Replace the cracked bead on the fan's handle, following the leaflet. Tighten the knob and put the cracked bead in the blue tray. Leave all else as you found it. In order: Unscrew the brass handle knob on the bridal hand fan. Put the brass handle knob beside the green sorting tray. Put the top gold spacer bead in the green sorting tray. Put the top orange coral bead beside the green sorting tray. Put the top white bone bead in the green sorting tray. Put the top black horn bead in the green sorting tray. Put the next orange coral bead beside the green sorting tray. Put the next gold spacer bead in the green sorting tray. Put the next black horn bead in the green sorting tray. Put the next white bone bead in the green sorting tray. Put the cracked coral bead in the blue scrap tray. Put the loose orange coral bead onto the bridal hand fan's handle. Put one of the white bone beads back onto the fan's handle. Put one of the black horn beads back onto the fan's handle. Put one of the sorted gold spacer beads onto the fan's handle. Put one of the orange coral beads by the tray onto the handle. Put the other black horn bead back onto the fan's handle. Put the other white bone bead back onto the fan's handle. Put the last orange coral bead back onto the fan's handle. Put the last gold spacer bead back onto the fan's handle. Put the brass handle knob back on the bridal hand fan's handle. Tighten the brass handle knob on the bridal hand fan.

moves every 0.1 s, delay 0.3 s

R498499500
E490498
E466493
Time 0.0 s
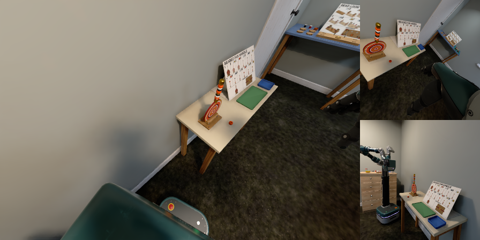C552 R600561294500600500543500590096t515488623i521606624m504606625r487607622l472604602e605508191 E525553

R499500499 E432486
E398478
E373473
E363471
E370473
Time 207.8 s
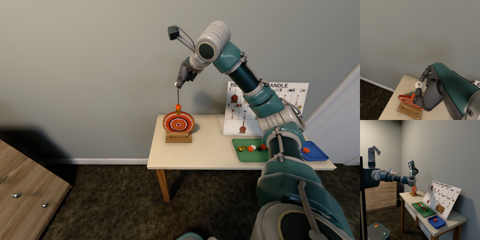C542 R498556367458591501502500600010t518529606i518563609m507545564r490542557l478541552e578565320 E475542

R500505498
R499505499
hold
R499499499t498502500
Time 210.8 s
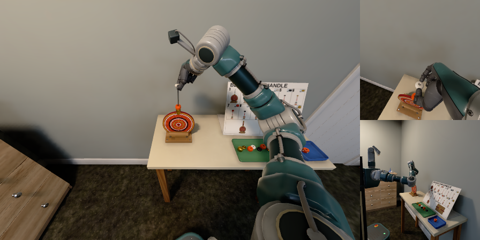C542 R498559368458591501502500600010t516529607i518562608m507545564r490542557l478541552e580567319 E475542

R499533500
R499530500t501503498
R499526500
R499519499
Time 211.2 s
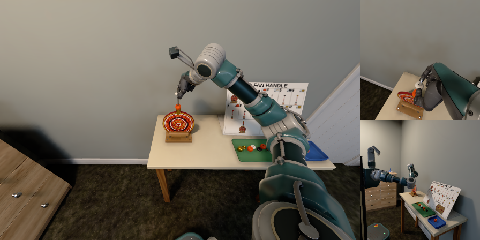C542 R498571368458591501503500600010t516529607i518562608m507545564r490542557l478541552e584571315 E475542

R498513499
R498507500
hold
hold
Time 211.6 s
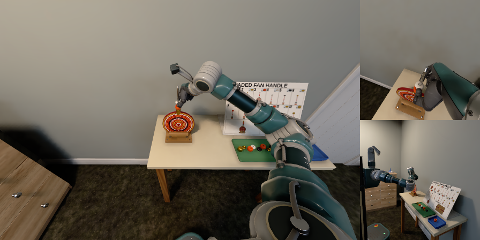C542 R498580368458591501503500600010t517529607i518562608m507545564r490542557l478541552e586574312 E475542

hold
R499499499500500500500
hold
hold
R499500499
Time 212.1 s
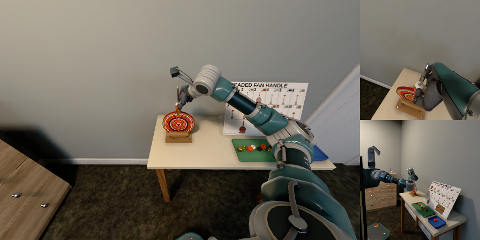C542 R498581368458591501503500600010t517529607i518562608m507545564r490542557l478541552e586574312 E475542

Rt500502499i500497499
Rt500501500i500499500
R498501500499501500500t500499500i500501500
Rt500498500i500502500
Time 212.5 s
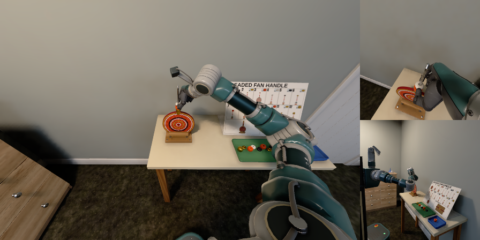C542 R498581367458591501503500600010t517529607i518562608m507545564r490542557l478541552e586574312 E475542

R500500500t500497500i500503500
R507497499t500497500i500503500
R517495498t499493500i499508499m500499503r500500502l500500501
R529495497t499493499m500499505r500499504l500500503
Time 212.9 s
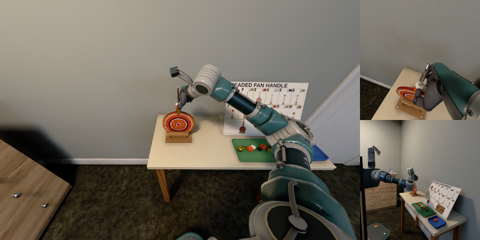C542 R497581368458591501504501600013t517527608i518564608m507545564r490542557l478541552e586574312 E475542

R540498495t500497499m500500506l501498505
R547506493m500500506r500497504l500499503
R550513491r500498504
R550517490500499500500t500501500m500499503l501499503
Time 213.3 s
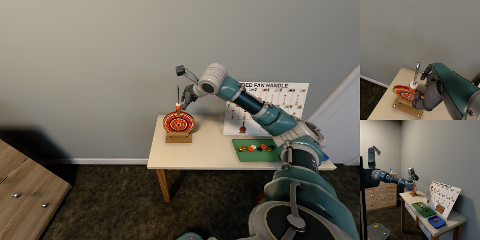C542 R506580367458591501504501600023t516520607i517571607m507544568r490541560l478541554e596570305 E475542

R550519489
R550520489r500501501l501499503e520440448
R551520489r500501501
R551520490500500500500r500501501
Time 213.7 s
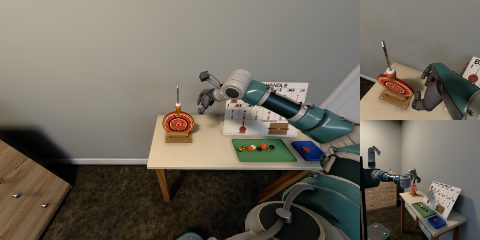C542 R526585364457590501503500600022t517521607i517572607m507543573r490539564l478539558e611550284 E475542

R551521490
R551521490r500500501
R551520490
R551520490
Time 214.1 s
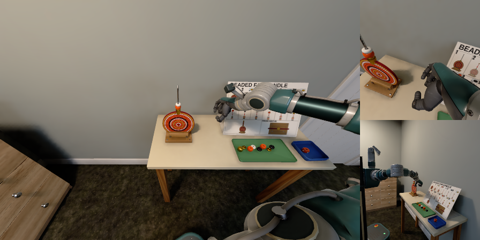C542 R547594360457590501503500600022t516521607i517572607m507543574r490540565l479539559e614532268 E475542

R551520490500500499500
R551521490
R550521490
R550521490
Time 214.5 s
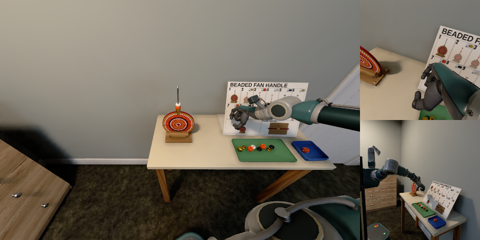C542 R568602356457590501503500600022t516521607i517572607m507543574r490540566l479539560e616531258 E475542

R550520490
R551520490
R551520490
R550520490499500498500
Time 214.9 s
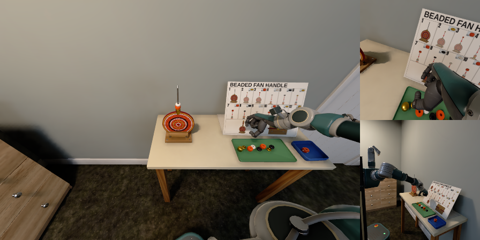C542 R589611353457590501503500600022t516521607i517572607m507543574r490540566l479539560e618540251 E475542

R547522490
R540525492
R529525494500499500500
R515520497
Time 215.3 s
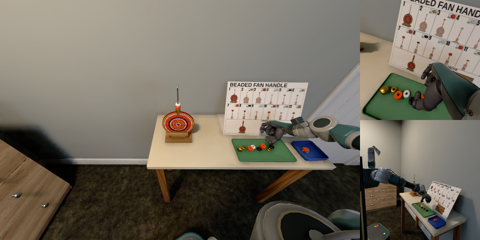C542 R609620349457590501503500600022t516521607i517572607m507543574r490540566l479539560e619548248 E475542

R505514499
hold
R499501499
hold
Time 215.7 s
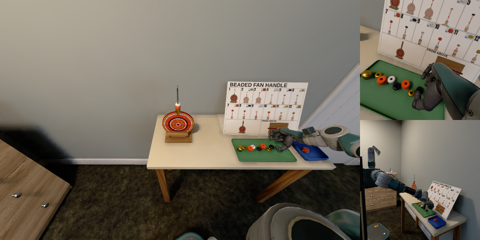C542 R620629347457590500502500600022t516521607i517572607m507543574r490540566l479539560e619554250 E475542

hold
hold
R500501499
R501504499
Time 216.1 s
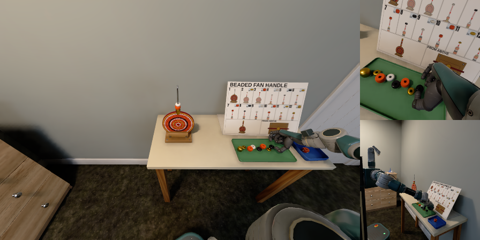C542 R620630347457590500502500600022t516521607i517572607m507543574r490540566l479539560e619554250 E475542

R502508498
R501510498
R500509499
R499506500
hold
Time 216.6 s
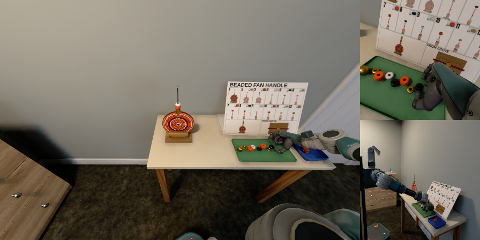C542 R621633346457590500502500600022t516521607i517572607m507543574r490540566l479539560e619556251 E475542

hold
hold
R499499499500501500500t501505500i501495500
hold
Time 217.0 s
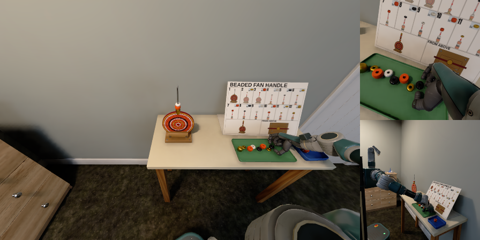C542 R621635346457590500502500600022t516521607i517572607m507543574r490540566l479539560e619557251 E475542

R499500499500501500500
Rt500502500i500495501
hold
R499499500t500502500i500495500
Rt501503500i501494500
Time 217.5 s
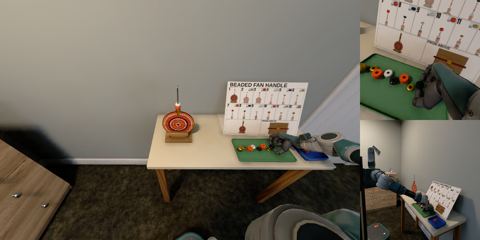C542 R621635346457590501503500600014t517526607i518567608m507543574r490540566l479539560e619557251 E475542

hold
Rt500500499i500498499
R499498499t500503498i501497497m500500498r500501498l500501498
R499493500m500500497r500500497l501500497
R497485500t500505498i501496498m500500497r500500497l501500497
